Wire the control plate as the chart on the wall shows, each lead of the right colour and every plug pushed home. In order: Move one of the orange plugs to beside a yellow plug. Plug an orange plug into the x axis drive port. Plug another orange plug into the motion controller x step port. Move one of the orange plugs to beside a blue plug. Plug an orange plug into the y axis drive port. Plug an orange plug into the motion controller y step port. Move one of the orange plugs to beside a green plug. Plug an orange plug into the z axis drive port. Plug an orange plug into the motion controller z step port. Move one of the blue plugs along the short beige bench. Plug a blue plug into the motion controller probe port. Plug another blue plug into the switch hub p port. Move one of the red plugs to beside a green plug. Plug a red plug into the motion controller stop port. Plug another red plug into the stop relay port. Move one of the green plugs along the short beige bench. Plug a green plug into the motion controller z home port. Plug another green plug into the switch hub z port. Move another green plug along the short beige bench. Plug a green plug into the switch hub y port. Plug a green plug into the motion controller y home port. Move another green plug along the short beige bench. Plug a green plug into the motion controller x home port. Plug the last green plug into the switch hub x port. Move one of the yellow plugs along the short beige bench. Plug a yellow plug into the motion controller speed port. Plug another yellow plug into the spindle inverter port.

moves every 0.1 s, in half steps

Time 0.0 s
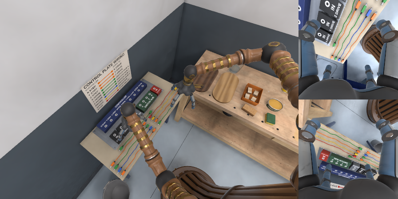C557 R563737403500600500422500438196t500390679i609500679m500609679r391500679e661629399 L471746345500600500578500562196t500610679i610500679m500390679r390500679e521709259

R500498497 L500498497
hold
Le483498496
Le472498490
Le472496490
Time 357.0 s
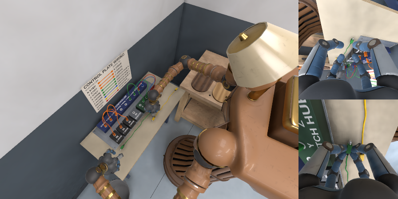C557 R505795405496600504510504401011t500484676i516507675m504515675r486493675e577718480 L440772302517587547412535467043t500531679i532500679m500469679r469500679e509720203

R514432495t500526481i465490473m494465473r535509473
R526424493t500524483i466488474r533512474e495464513
R537424490499498499500i467487474m494465473r533513475e499464514
R547430486497498497500i466486474r533514475e504472513
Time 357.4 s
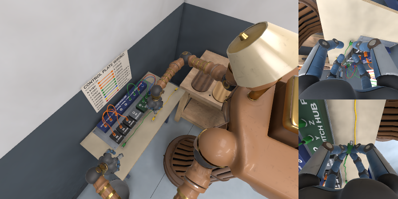C557 R511778403496600503512503401011t500485675i515508675m504515675r486493674e577711483 L440772302517587547412535467043t500531679i532500679m500469679r469500679e509720203

R557436486499498496500i466485473
R560438483499496496500i466483473m493465472r533515474
R563438480497496497500i466482473m492465473r533516474 L504498502
R565438482497498497500e499452514 L507500505
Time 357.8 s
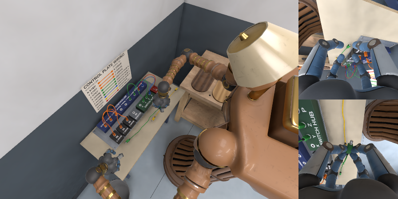C557 R524765398497600502514502401011t500485676i516508675m504515675r486493675e579706486 L440773302517587547412535467043t500531679i532500679m500469679r469500679e509720204

R562438481499498496500i466480472r533518474e491428517 L511500509
R560434480497496494500t501525482i466479472m491465472r533519474e491440511 L519502515
R550432478t501525482i465478472r533520474e489460502 L523504519
R518428472497498497500t501525483i465477472r533520474e467464487 L526504522
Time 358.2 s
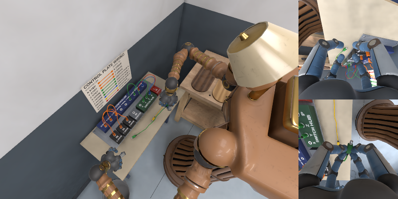C557 R534752395499600501516501401011t500485676i516508675m504515675r486494675e578694488 L443773305517587547412535467043t500531679i532500679m500469679r469500679e510721204

R482424465t501525482i465476471m490465472r533521473e443458473 L526506522
R458426460e431454463 L525508521
R445430455t501525482i465474471r533523473e428452457 L525506521
R441434454e431454455 L525506518
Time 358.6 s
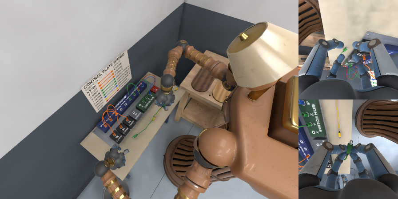C557 R526736386500600500517500401012t500484676i516508675m504515675r486494675e564683481 L448775310517587547412535467043t500531679i532500679m500469679r469500679e511724204

R438438453t501525482i465473470m489465472r533524472 L526506520
R437444452500500500500t501525482r534525472e437456446 L525508521e498506507
R434450449t501525482m488465472e444426448 L523510519e500510508
R430454447t502525482e447428442 L521512516
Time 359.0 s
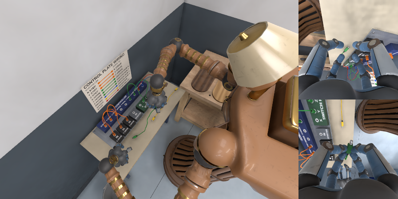C557 R509722374501600501517501401012t500484676i516508675m504515675r486495675e550670470 L453778314517587547412535467043t500531679i532500679m500469679r469500679e512726205

R429458446t502525482e448454437 L521512516
R427464444t502525482m487465472e450474437 L518512514
R430468447t502525482e455484439 L515514513
R441472456t502525482e463484445 L512516510
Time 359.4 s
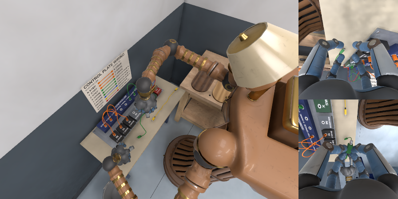C557 R493714362501600501517500401012t500484676i516508675m504515675r486495675e539662455 L457781317517587547412535467043t500531679i532500679m500469679r469500679e513728206

R455476465t502526482 L510516507
R473484479t502526482m486465472 L507512505
R486490488t502526481m486465471 L504506502
R496496496t502526481
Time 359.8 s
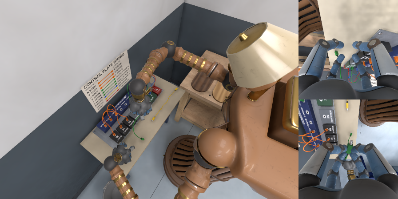C557 R487711357501600501517500401012t500484676i516508675m504515675r485495675e534660448 L457784318517587547412535467043t500531679i532500679m500469679r469500679e513730206

Rt502526481i465473471m485464471
Rt502526481
Rt502526481
R503498500t502526481m484464471
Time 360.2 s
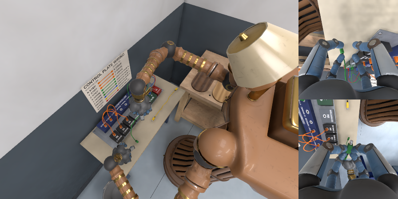C557 R487712357500600500517500401012t500484676i516508675m503515675r485495675e534660448 L457784318517587547412535467043t500531679i532500679m500469679r469500679e514730206

Rt502526481
Rt503526481r535525471
Rt503526481i466472471
Rt503526481m483464471
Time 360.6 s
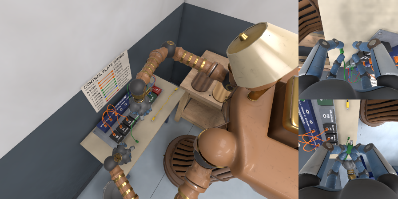C557 R487711357500600500517500401012t500484676i516508675m503515675r485495675e534660448 L457784318517587547412535467043t500531679i532500679m500469679r469500679e514730206

Rt503526481
Rt503526481 L504500502500502500500
Rt503526481m483464470 L512504510502504496500
Rt503526481m482464470 L526510522502506490500
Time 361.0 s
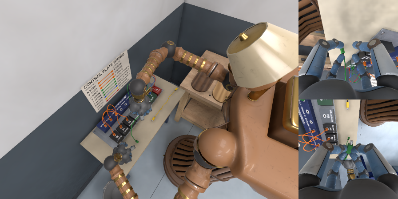C557 R487711357500600500517500401012t500484676i516508675m503515675r485495675e534660448 L458785319519586547412537469043t500531679i532500679m500469679r469500679e513731207

Rt503526481 L537516534502508485500
Rt503526481 L543520542504510483500
Rt503526481 L543524544504510483500
Rt503526481i466472472m482464470 L541522544503508486500e480518532
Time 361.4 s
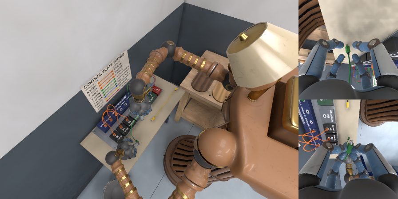C557 R487711357500600500517500401012t500484676i516508675m503515675r485495675e534660448 L468790328535581547416549477043t500531679i532500679m500469679r469500679e510735213

Rt503526481m481464470 L534522543502506490500e483516529
Rt503526481 L527522541500504494500e485518528
Rt503526481 L518516532e489514521
Rt503526481i467472472 L510510520e494510514
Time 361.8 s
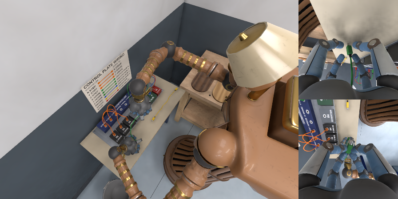C557 R487711357500600500517500401012t500484676i515508675m502515675r485498676e534660448 L473794336539580546418553479043t500531679i532500679m500469679r469500679e507738218

Rt500526482i465492472m498465472r536502471 L507504510e497506508
Le498502504
hold
hold
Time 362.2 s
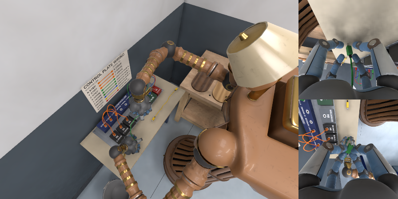C557 R487711357500600500517500401011t500484676i515509674m502515675r485495675e534660448 L473795337539580547418553479043t500531679i532500679m500469679r469500679e507739219

hold
Rt500522485i471491479m498471478r531505477
Rt500518489i477491485m498476484r525505483
hold
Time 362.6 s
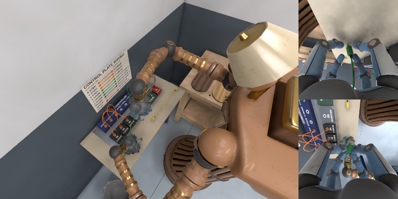C557 R487711357500600500517500401011t500484676i515509674m502515675r485495676e534660448 L473795337539580547418552479043t500531679i532500679m500469679r469500679e507739219

Rt500518489
hold
Lt500498500i498500500m500501501r503500500
Lt500495500i495500500m500504501r506500500
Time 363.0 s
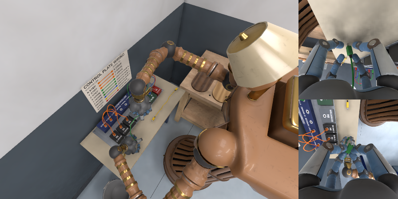C557 R487711357500600500517500401012t500483677i515509674m502515675r485495676e534660448 L473795337539580547418552479042t500530679i531500679m500469679r470500679e507739219

Lt500495500i495500500m500505500
Lt500495500i495500500m500506500r506500500
Lt500495500i495500500m500506500r506500500
Lt500495500i495500500m500506500r506500500
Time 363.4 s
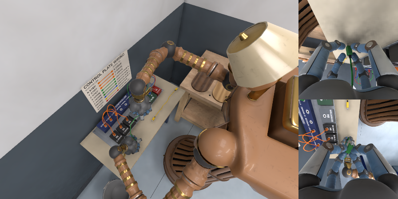C557 R487711357500600500517500401012t500483677i515509674m502515675r485495676e534660448 L473795337539580547418552479029t500524679i525500679m500475680r477500680e507739219

Lt500495500i494500500m500506499r507500499
Lt500495500i494500500m500506499r507500499
Lt500495500i494500500m500506500r506500500
Lt500495500i494500500m500505500r505500500
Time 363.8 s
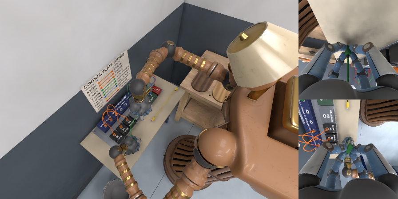C557 R487711357500600500517500401012t500483677i515509674m502515675r485495676e534660448 L473795337539580547418552479017t500518679i519500680m500482679r483500680e507739219

Lt500494500i499500500m500505500r501500500
Lt500496498i493500496m500506497r507500496
Lt500485490i475500484m500524485r525500484
Lt500474480i461500470m500538470r539500470
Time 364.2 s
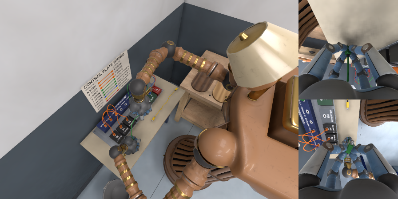C557 R487711357500600500517500401012t500483677i515509674m502515675r485495676e534660448 L473795337539580547418552479011t500515678i517500679m500485678r486500678e507739219

Lt500470477i456500464m500542465r543499464
Li457500465r541500465
Lt500472479r541500466
hold
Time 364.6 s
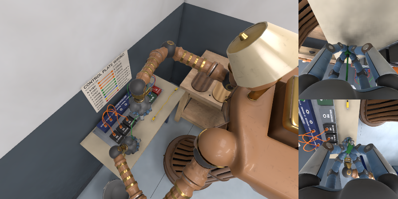C557 R487711357500600500517500401012t500483677i515509674m502515675r485495676e534660448 L473795337539580547418552479010t500514677i516500678m501485678r487500677e507739219

R506508503497500503500 L503492500m499540466
R507526507493500504500 L501480499
R511552512488500508500 L499462496
R516580518482500513500e534572558 L496442493
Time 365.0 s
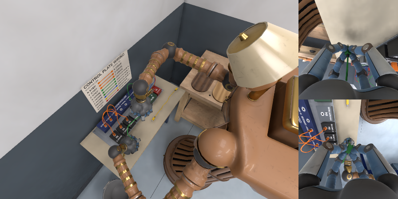C557 R487718358497600496517496401012t500483677i515509674m502515675r485494676e536666453 L473791336538580547417552479010t500514677i516500678m501485678r487500677e506737218

R518596519478500515500t500520487i474491482m498474482r528506480e545584567 L497426494500502503500e487486498
R516602521478500515500t500523485i471491479m498470479r532506477e552594563 L500418497500506506500e472460490
R515602516478500515500t500526482i467491475m498467475r535506473e556600555 L503418503500508508500e461446490
R514602512481500515500t500527481i466491473m498465473r537506471 L504416504500508508500i457499465m498540467r540501467e465452497
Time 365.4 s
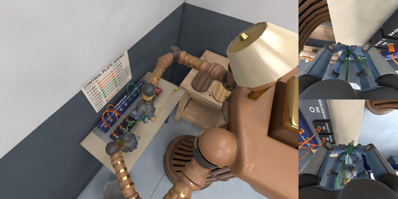C557 R490743361485596478518481403011t500484677i515509674m502514675r485494676e548685467 L472771336536582545414548482009t500514677i516500678m501485677r487500677e501729216

R512604510481500515500 L508416509500506506500e467460503
R510604507482500513500 L511416515501506507500e464460508
R508604506484500512500 L513418518500506508500e463460510
R506604503484500512500 L515418516498506507500e463458513
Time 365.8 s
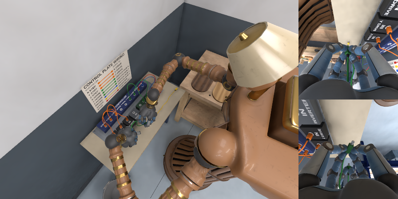C557 R491766362476591466521471407011t500484677i514509674m501514675r485494675e561707474 L474753338532585542410542485009t500514677i516500678m500485678r487500678e494719216

R501604499485502511500 L516418518500506506500e463458515
R499602496488502508500 L516418521503506506500e464458517
R497592494493500507500 L516422521503506506500e465456515
R497576494 L516426521501506504500e464454520
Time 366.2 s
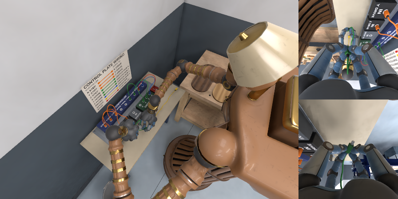C557 R490787361471587459522465409011t500484677i514509674m501514675r485494675e572724473 L477736342530586541408537489009t500514677i516500678m500485678r487500678e486709218

R499556496499502501500 L513440518501506504500
R500534497 L511460512
R501518499t500524483i469491477m499469476r533506474 L510480507
Rt500519488i476491484m499476483r527506482 L506492503
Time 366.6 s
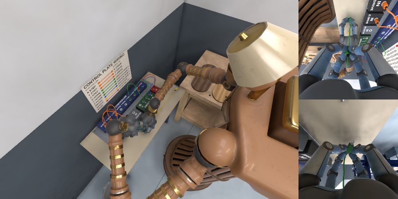C557 R489795360471586459522464409011t500483677i514509674m501514675r485494675e574729471 L478728345529586541407536491009t500514677i516500678m500485678r487500678e482703221

Ri477491485m499477485r526506483
Rt500519488m499477484
hold
Ri476494484r526504482
Rt500515490i480493487m499481487r522504485
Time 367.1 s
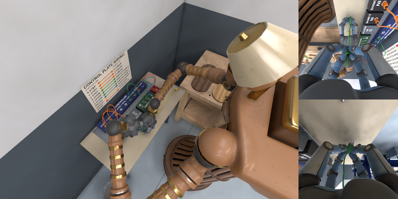C557 R489794360471586459522464409011t500483677i515509674m501514675r485494676e574729471 L478728345530586541407536492009t500514677i516500678m500485678r487500678e482703221

Rt500503496i495493496m499496496r506504495
Rt500490501i511493503m499512503r489504502
Rt500486502i516493504m499517504r484504503
Rt500486503i517495505m498519505r482505505
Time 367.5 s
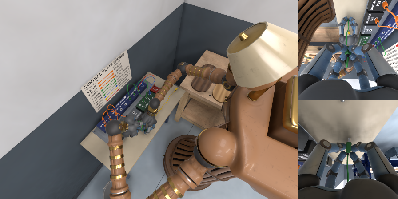C557 R489794360471587459522464409028t500475678i523503676m501522677r478497677e574729471 L478728345530586541407536492009t500514677i516500678m500485678r487500678e482703221

Rt500492502i511496503m499510503r490503503 Lt501472479m497540467r539501468
Rt500499500i504498501m500503501r497502501
Ri500499500
hold
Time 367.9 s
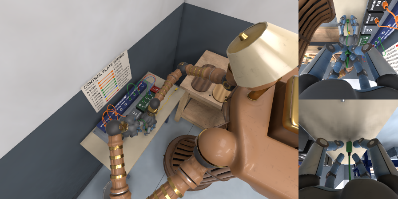C557 R489794360471587459522464409045t500468679i533500679m500532679r468500679e574729471 L478728345530586541407536491009t500514677i516500678m500485678r487500678e482703221

Ri499500500
Ri499500500
hold
hold
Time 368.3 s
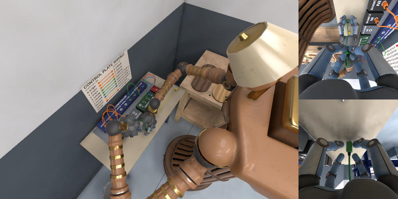C557 R489794360471587459522464409044t500468679i532500679m500532679r468500679e574729471 L478728345530586541407536491009t500514677i516500678m500485678r487500678e482703221

R504498502503506500500
R506498503504516499500
R511498503506526497500
R513498505509532495500
